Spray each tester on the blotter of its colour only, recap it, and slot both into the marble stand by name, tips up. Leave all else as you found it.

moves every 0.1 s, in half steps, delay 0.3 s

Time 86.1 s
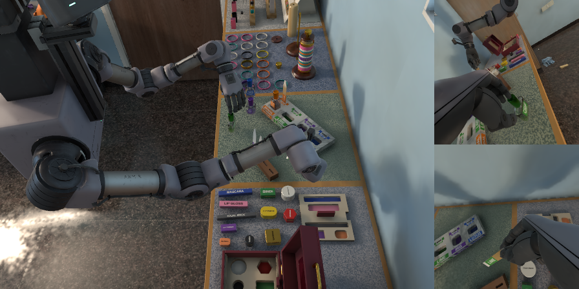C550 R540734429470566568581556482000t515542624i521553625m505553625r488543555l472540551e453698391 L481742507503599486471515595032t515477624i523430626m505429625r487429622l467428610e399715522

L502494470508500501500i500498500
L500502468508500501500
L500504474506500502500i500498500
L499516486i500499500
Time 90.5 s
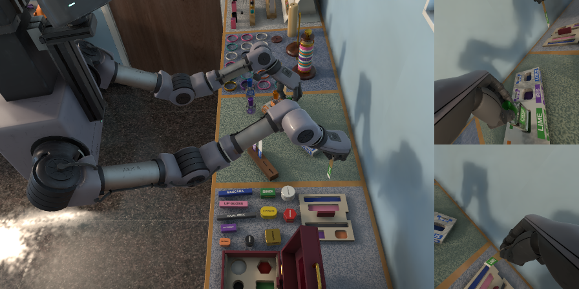C550 R558714418509600502597491522000t515542624i521553625m505553624r488543555l472540551e455691398 L539739506508600495409509541014t514469624i522441626m505441625r489447622l470446610e440702493

L500510500
L500512500
L500512500
L500512500
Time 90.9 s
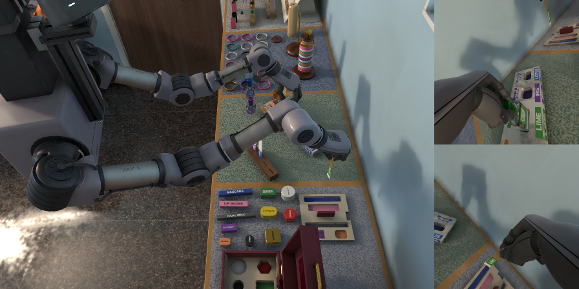C550 R558714418509600502597491522000t515542624i521553625m505553624r488543555l472540551e455691398 L539741506508600494409509541014t515469624i522441626m505441625r489447622l470446610e439702493

L500510500
L500510500
L500508500
hold
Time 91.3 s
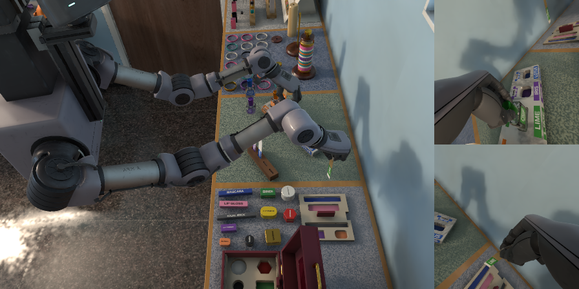C550 R558714418509600502597491522000t515542624i521553625m505553624r488543555l472540551e455691398 L539743506508600494409509541014t515469624i522441626m505441625r489447622l470446610e439702493

Lt503478492i499517493
hold
hold
R501508488t501514495m500495498 Lt502488497i499509497m500503499
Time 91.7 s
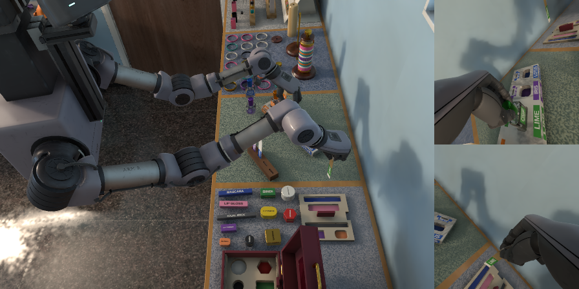C550 R558714418509600502597491522000t515542624i521553625m505553624r488543555l472540551e455691398 L539744506508600494409510541014t515469624i522441626m505441625r489447622l470446610e439702493

R502520474 Lt501500500i500500501m500500501
R503534458 Lt500501500i500499500m500499500r500499500l500499500
R503540452500502500500 L498502500
R501528464 Lt500501500i500500499m500499499r500498500l500498500
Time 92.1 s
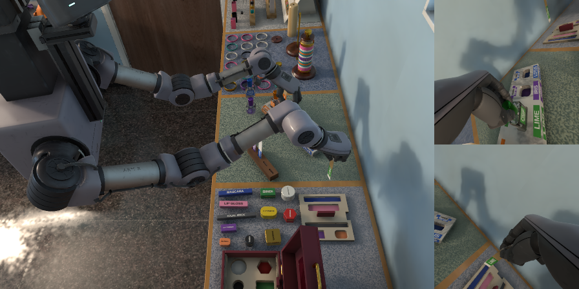C550 R559715416509600502597491522000t515542624i521553625m505553625r488543555l472540551e455691398 L539744506508600494409509541014t515470624i522440626m505440625r489447622l470446610e439702493

R501512484 L500496500500498502500i500499500m500499500r500498500l500498500
R500504498 L498482498500490502500t500505500i500495500m500495500r500495500l499495500
L496464496500478500500t500501500i500496499m500497500l499496500
L489450491500458500500t500503500i501495499m500495500r499492500l499493500
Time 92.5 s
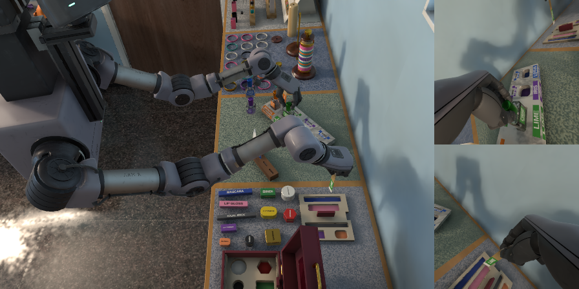C550 R559722408509600502597491521000t514542624i521553625m505553625r488543555l472540551e454695392 L539744506507600495409509540019t515472624i522438626m505439625r489445622l470444609e439702493

L485444487502440500500t500505500i501494500m500494500r499489500l498489500
L485458485502432500500t500507500i501492500m500492500r499489500
L485476487500430500500t500505500r499490500l498490500
L483488487500428502500t500502500i500497500
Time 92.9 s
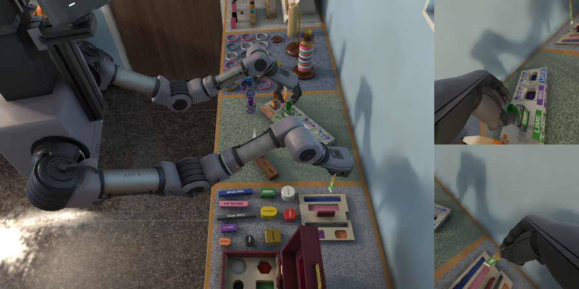C550 R559722409509600502597491521000t514542624i521553625m505553625r488543555l472540551e454695392 L537735505508600497401509514028t515475624i522432625m505433625r488437622l468436610e435708487

L483490487502428502500
L485492485502428502500
L485492487502428500500
L485490487502426500500
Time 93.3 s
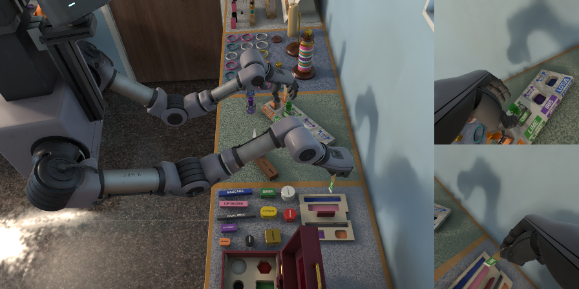C550 R559722409509600502597491521000t514542624i521553625m505553625r488543555l472540551e454695393 L533731503508600501407508465039t515480624i523426626m505427625r487427622l466426610e433712474

L485490487502428502500
L487490487502430502500
L487492489502436502500
L491494491502454502500
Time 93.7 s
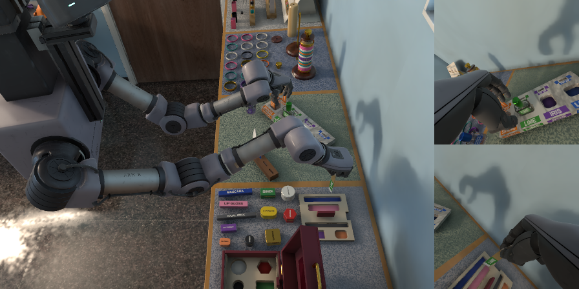C550 R559722408509600502597491521000t514542624i521553625m505553625r488543555l472540551e454695393 L530730501507600505431508428039t515480624i523426626m505427625r487427622l466426610e434710466

L496496494500472502500
L498498498
L498500500500496500500
hold
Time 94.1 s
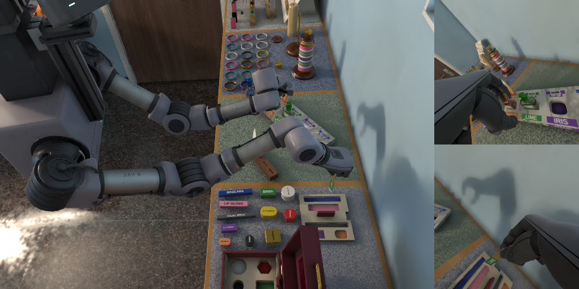C550 R559722408509600502597491521000t514542624i521553625m505553625r488543555l472540551e454695393 L528728499503600508465509407039t515480624i523426626m505427625r487427622l466426610e440704460

hold
Rt503514495m500494497 B500501501
B502507509
B504518525
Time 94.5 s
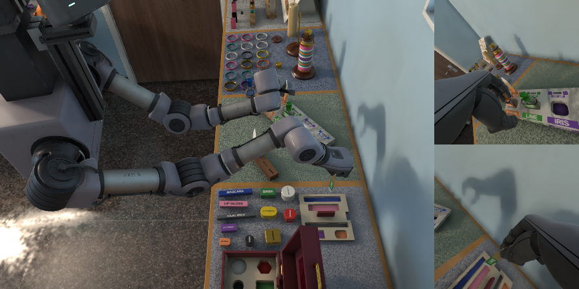C550 R559722408509600502597491521000t514542624i521553625m505553625r488543555l472540551e454695392 L528728499503600508467509406039t515480624i523426626m505427625r487427622l466426610e440703460

B507531542
L501496512 B509542557
B510549566
B510552571
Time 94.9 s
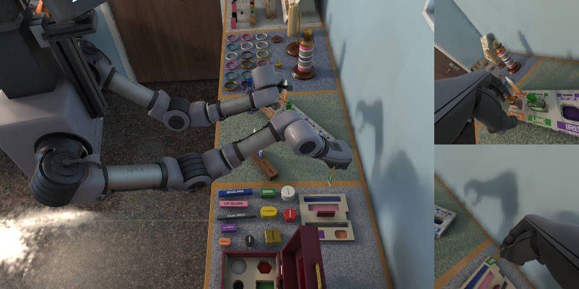C550 R560722426509600503596491527000t515542624i521553625m505553625r488543555l472540551e456695404 L523728514503600508472509404039t515480624i523426626m505427625r487427622l466426610e438703471

B510551569
B509546561
B508536549
B506525535
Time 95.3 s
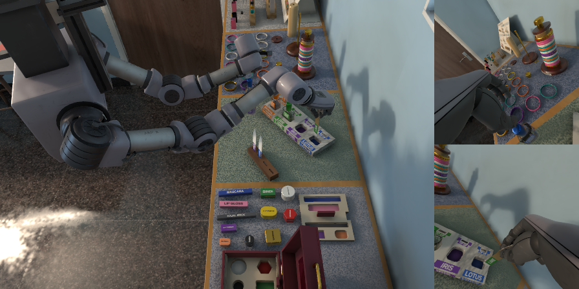C550 R555722484508600504589491545000t515542624i521553625m505553625r488543555l472540551e458695442 L502728563501600509491509401039t515480624i523426626m505427625r487427622l466426610e427703504

B503511516
hold
hold
hold
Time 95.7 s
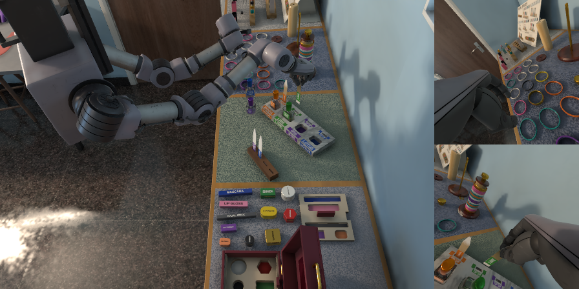C550 R548722515507600505584491554000t515542624i521553625m505553625r488543555l472540551e456695461 L487728588500600509502509400039t515480624i523426626m505427625r487427622l466426610e419703519

hold
hold
hold
hold
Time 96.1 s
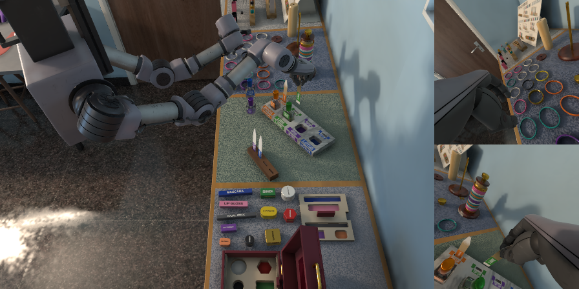C550 R548722513507600505584491554000t515542624i521553625m505553625r488543555l472540551e456695461 L487728587500600509501509400039t515480624i523426626m505427625r487427622l466426610e419703520

hold
R500514500
R500530500
R500550498
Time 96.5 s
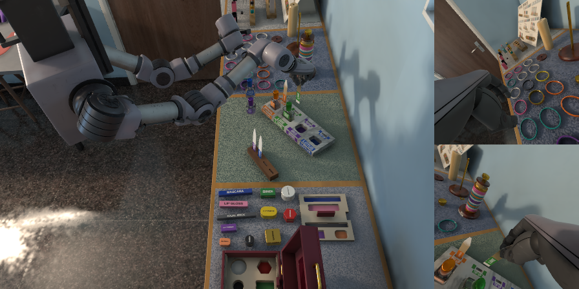C550 R548722513507600505584491554000t515542624i521553625m505553625r488543555l472540551e456695462 L487728587500600509502509400039t515480624i523426626m505427625r487427622l466426610e419703520

R500554500500502502500
R500542500
R500520500500500500500
R500506500
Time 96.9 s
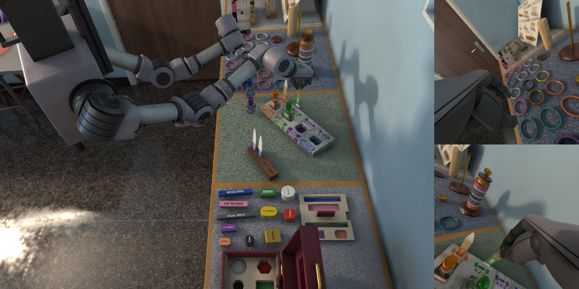C550 R548730513507600505584492554000t515542624i521553625m505553625r488543555l472540551e455697461 L487728587500600509502509400039t515480624i523426626m505427625r487427622l466426610e419703520

hold
hold
R500500500
R500502500500498500500
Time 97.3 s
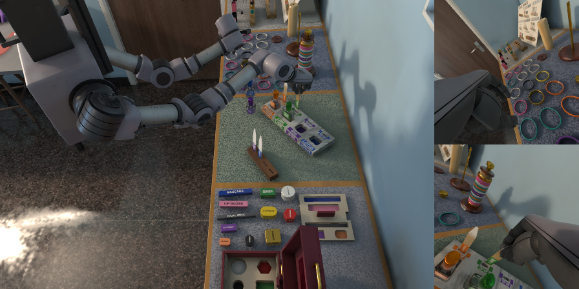C550 R548733513507600505584492554000t515542624i521553625m505553625r488543555l472540551e455698460 L487728587500600509502509400039t515480624i523426626m505427625r487427622l466426610e419703520

R500506500500496502500
R502510500
R502512498500498500500
R500512498
R498512500
R500512500
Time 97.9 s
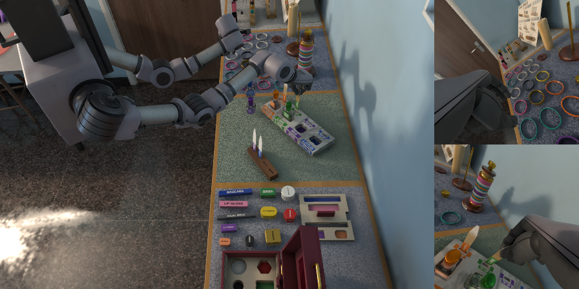C550 R548735513506600505583492555000t515542624i521553625m505553625r488543555l472540551e455698460 L487728587500600509502509400039t515480624i523426626m505427625r487427622l466426610e419703520

R500512500
R500512500
R500512500
R500510500t501513495
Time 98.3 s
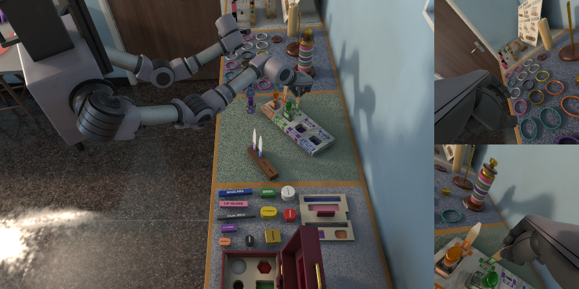C550 R548737513506600505583492555000t515542624i521553625m505553625r488543555l472540551e455698459 L487728587500600509502509400039t515480624i523426626m505427625r487427622l466426610e419703520

R500510500
R500506500
hold
hold
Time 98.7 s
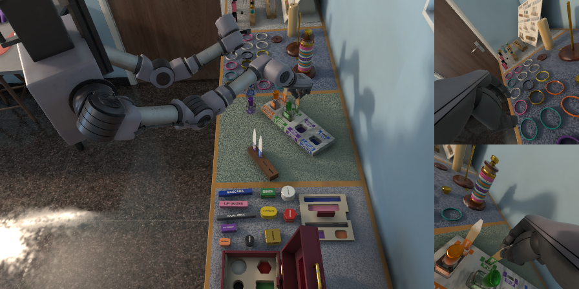C550 R548739513506600505583492555000t515542624i521553625m505553625r488543555l472540551e455699459 L487728587500600509502509400039t515480624i523426626m505427625r487427622l466426610e419703520

Rt501507498i500496499m500497499
Rt500500501i500499500m500499500
Rt500499500i500501500m500501500
hold
Rt500500499i500501500m500502500
Rt500499500i500501500
Rt500495500i501505500m500505500r500500501
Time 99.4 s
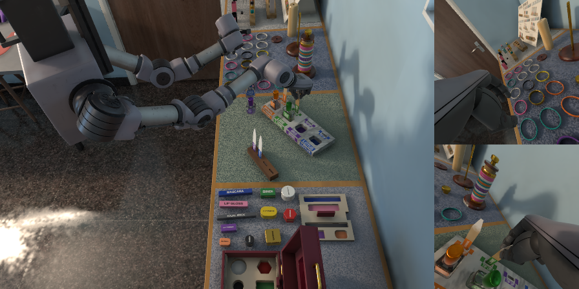C550 R548740513506600505583492555000t514540625i521554626m505554625r488543555l472540551e455699459 L487728587500600509502509400039t515480624i523426626m505427625r487427622l466426610e419703520

Rt500493500i501507500m500506500r500498505l500499504
Ri501505500r500499505l501497505
Rm500502500r500499505l501498506
Rr500499505l500499505
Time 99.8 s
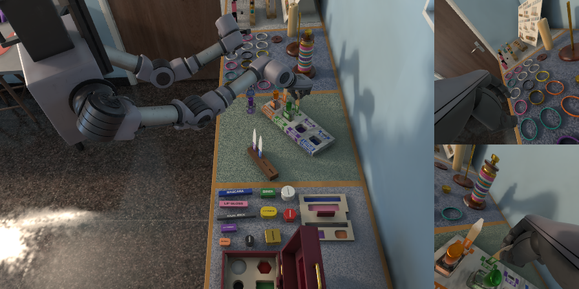C550 R548740513506600505583492555005t514537625i521557625m505558625r488543556l472540551e455699459 L487728587500600509502509400039t515480624i523426626m505427625r487427622l466426610e419703520

Rr500499505
R500494500t501497500i500503500m500502500r500499504l500500502 L500508500
R500484500 L500522500
R498460498504498504500 L498530500
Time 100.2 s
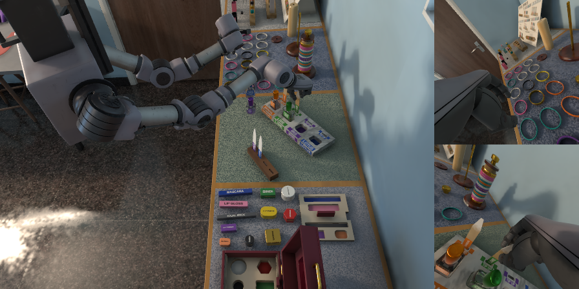C550 R548740513506600505583492555013t514533624i522561626m505561625r489541564l473538558e455699459 L487728587500600509502509400039t515480624i523426626m505427625r487427622l466426610e419703520

R493426492511496511500 L498522500
R489398483522494521500t500498500i500503500m500503500 L500512500
R478390473537490536500t500494500i501506500m500507500
R470414468547484545500m500506500
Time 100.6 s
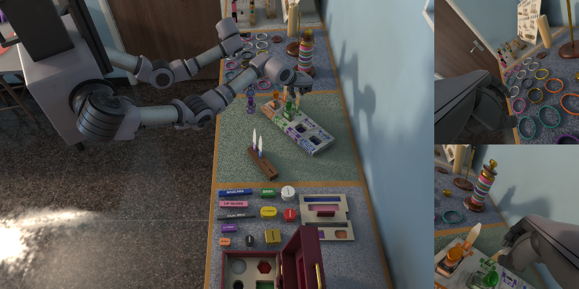C550 R547732513503600508583493556018t515530624i522563626m505563625r489540566l473538559e456698459 L487732587500600509502509400039t515480624i523426626m505427625r487427622l466426610e417705520

R465458464550482549500
R463504464552482552500
R461536465554482552500
R463558464552482550500
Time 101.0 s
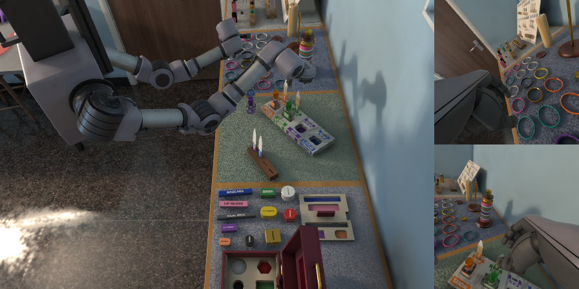C550 R542715509479593531579497561029t515525624i522569626m505569625r489540566l473538559e462698452 L487733587500600509501509400039t515480624i523426626m505427625r487427622l466426610e417705520

R464578466550484551500
R472574474541488543500
R483554481528494528500
R493530490517496515500
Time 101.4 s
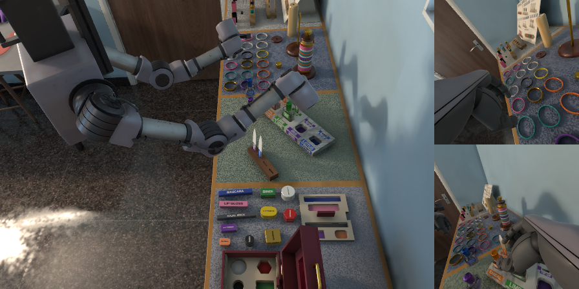C550 R533722503445564554571500570030t515524624i522569626m505569625r489540566l473538559e467703434 L487733587500600509502509400039t515480624i523426626m505427625r487427622l466426610e417705520

R498512496
hold
hold
hold
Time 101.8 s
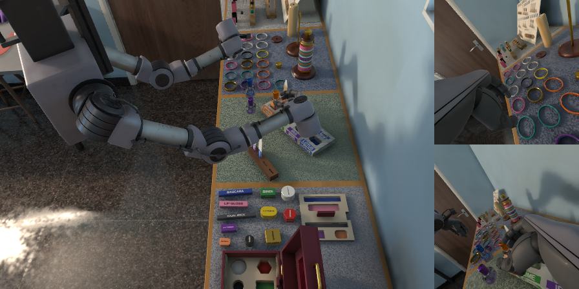C550 R530730500433542561567500574030t515524624i522569626m505569625r489540566l473538559e470703427 L487733587500600509502509400039t515480624i523426626m505427625r487427622l466426610e417705520

hold
B499499499
B495494489
B486485472
R499502492 B477475454
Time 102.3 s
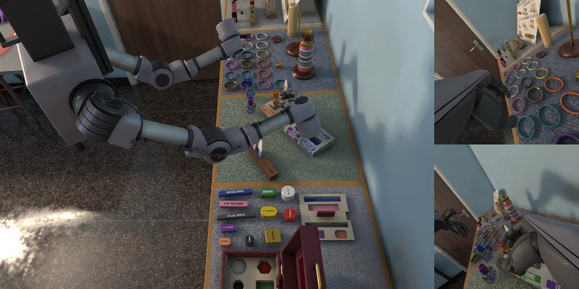C550 R530730500433542561567500574030t515524624i522569626m505569625r489540566l473538559e469703427 L487733587500600509501509400039t515480624i523426626m505427625r487427622l466426610e417705520

B472470445
B473471448
B480479460
B490489480
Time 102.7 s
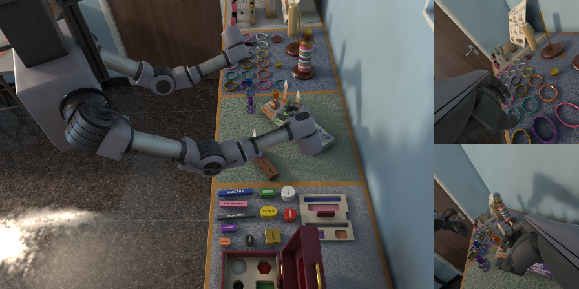C550 R530731471440542568575500566030t515524624i522569626m505569625r489540566l473538559e463703405 L498733562501600508491508401039t515480624i523426626m505427625r487427622l466426610e421705503

hold
hold
hold
hold
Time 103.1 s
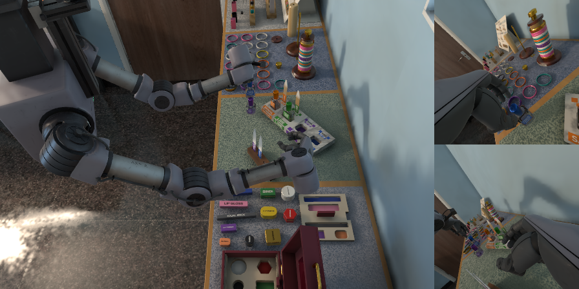C550 R529731451445542572580500560030t515524624i522569626m505569625r489540566l473538559e456703390 L503733544501600509483509402039t515480624i523426626m505427625r487427622l466426610e422705492

hold
hold
hold
hold
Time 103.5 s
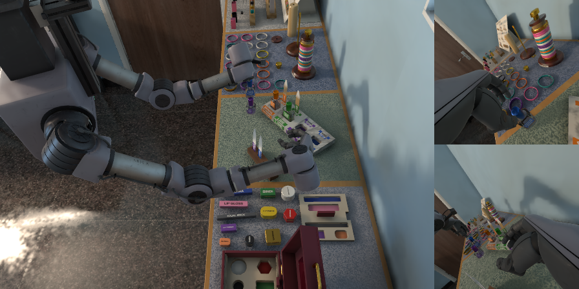C550 R529731452445542572579500561030t515524624i522569626m505569625r489540566l473538559e457703391 L503733545502600509484509402039t515480624i523426626m505427625r487427622l466426610e422705492

R498504506t500499500i500501500m500501500 L500500500500504500500
R495510516t500496500i500504500m500504500 L500496502500512500500
R489524537t500495500i500505500m500505500 L498494504500524500500
R482538555 L496492504500534500500
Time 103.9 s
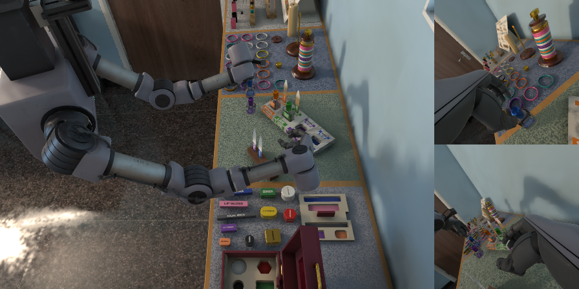C550 R529731453445542572579500561030t515524624i523570626m505570625r489540566l473538559e457703391 L503733545502600509483509402039t515480624i523426626m505427625r487427622l466426610e422705492

R481544566 L496496504500532500500
R482538557 L498500504500524500500
R490522535 L500506502500514500500
R497512516 L500508500
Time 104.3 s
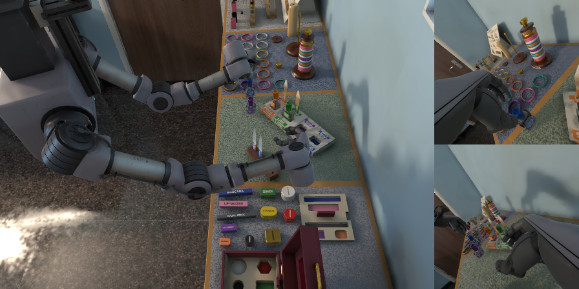C550 R526737462445542572579500561040t515520624i523574626m505574625r489540566l473538559e455704398 L503732546503600508464509407039t515480624i523426626m505427625r487427622l466426610e419709492

hold
R500500502
hold
hold
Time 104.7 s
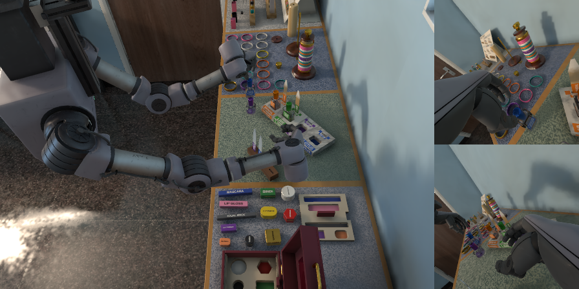C550 R524741467445542572579500561040t515519624i523575626m505574625r489540566l473538559e455704401 L503733546504600508458509410039t515480624i523426626m505427625r487427622l466426610e417710493

Rt500499500i500501500m500501500 L500514498500492500500t500497500i500503500m500502500r500503500l500501500
Rt500495500i500504500m500504500 L500528498500484500500t500495499l501503500
Rt500492500i501508500m500508500 L500542498500482500500t501487498i499506499m500503499
Rt500491500i501508500m500509500 L500548500500484500500t500497500i500503500m500503500r500502500
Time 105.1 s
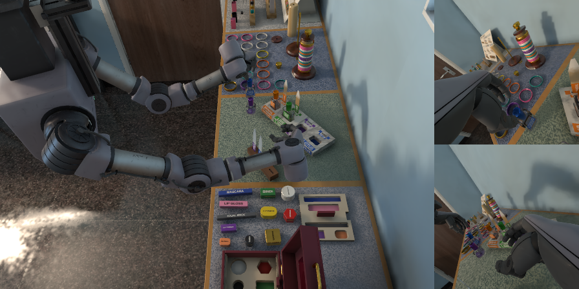C550 R524741467445542572579500561040t515519624i523575626m505575625r489540566l473538559e455704401 L503734546504600508460509409038t515480624i523427626m505427625r487427622l466426610e418710493

Rm500506500 L500540500500490500500t500498501i500505500m500505500r500505500l501504500
L500524500t499500501i500504500r501506500l501504500
Ri500501500 Lt500497500i499506500m500505500r501506500l501505500
Lt500496500i500505500m500505500r501506500l501505500
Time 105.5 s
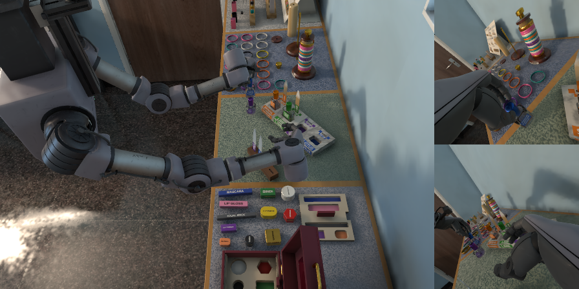C550 R524741467445542572579500561058t515510624i524583626m505584625r489540566l473538559e455704401 L503742546503600508470509405026t515473624i522432626m505431625r487431622l467430610e418710493

L500500502t500496500i500505500m500505500r501506500l501506500
Lt500501500i500501500m500505500r501506500l501506500
Lm500505500r501506500l501506500
Lt500495499i500504499m500501500l501505500
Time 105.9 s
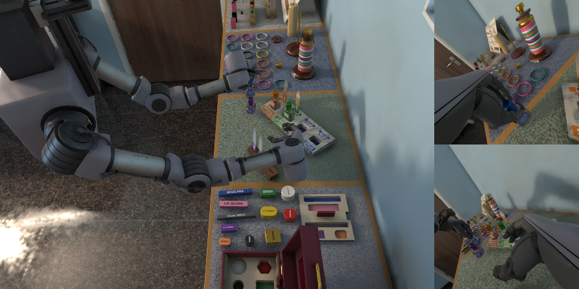C550 R524741467445542572579500561060t515509624i524584626m505584625r489540566l473538559e455704401 L503743546503600509470509405019t515470624i522437626m505437625r488438622l468435610e418710493

Lt501485496i499508497m500502498
Lt502479494i499510497m500502498
Lt502482495i499510497m500504498
Lt502483495i499511497
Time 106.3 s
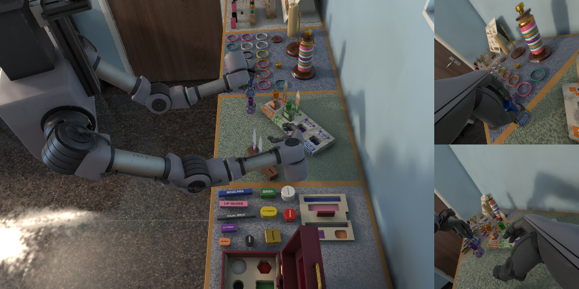C550 R524741467445542572579500561060t515509624i524584626m505584625r489540566l473538559e455704401 L503743546503600508470509405016t515470624i522438626m505439626r489445622l470443610e418710493

L500498500i499512496m500506498
L500492500
L502478498500502500500
L503444490500514500500
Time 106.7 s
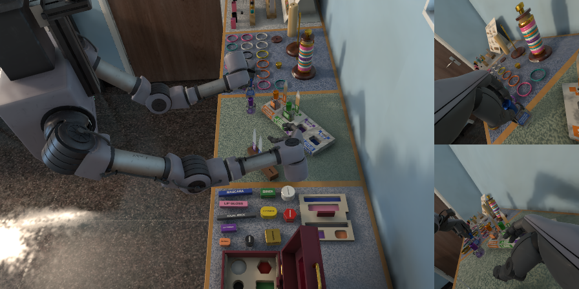C550 R524741467445542572579500561060t515509624i524584626m505584625r489540566l473538559e455704401 L503743546503600508470509405015t514468624i522438626m505438625r489445622l470443610e418710493

L503414480500528500500
L504400468500544500500t503482494i499512496
L503402458498558500500t504480493i499514495m500506497
L505424452498568500500t504478492i499515495m500507497
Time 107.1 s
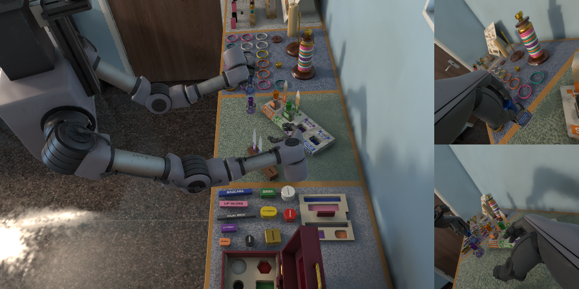C550 R524741467445542572579500561060t515509624i524584626m505584625r489540566l473538559e455704401 L503733544503600508461509408015t514468624i522438626m505439625r489445622l470443610e418710491

R500500500 L504452450500570500500t504477492
L505472452500570500500
L504478450500570500500
L505486452498570500500
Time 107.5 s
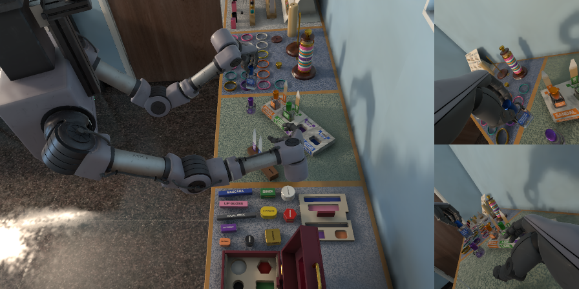C550 R525741467445542572579500561060t515509624i524584626m505584625r489540566l473538559e455704401 L504719536506600505430508429014t515468624i522438626m505439625r489445622l470443610e418709488

L505492452498570500500
L505494452498570500500
L507498451498570500500
L507502451498570500500
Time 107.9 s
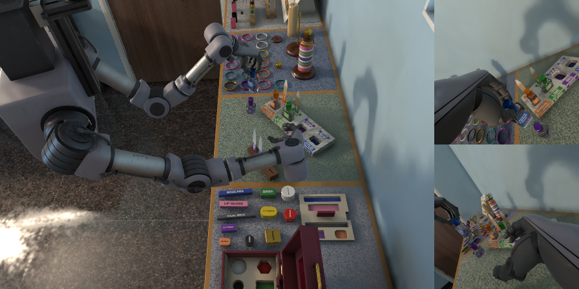C550 R524741467445542572579500561060t515509624i524584626m505584625r489540566l473538559e455704401 L505715524508600501403508476014t515467624i522438626m505439625r489445622l470443610e417710488

L507506451498572500500
L507510451498570500500
L507514451498568500500
L507518451498568502500
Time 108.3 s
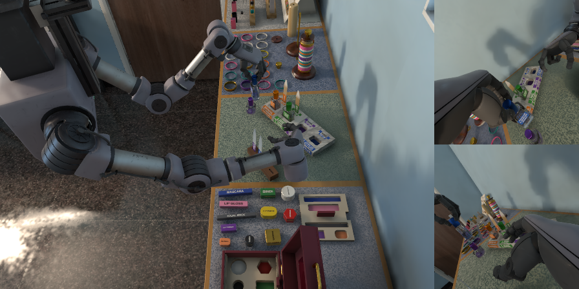C550 R524741467445542572579500561060t515509624i524584626m505584625r489540566l473538559e455704401 L506715514508600497404509526014t515467624i522438626m505439625r489445622l470443610e418709493

L505522452498568502500
L507526451498570500500
L506532447498568500500
L510544443498558500500
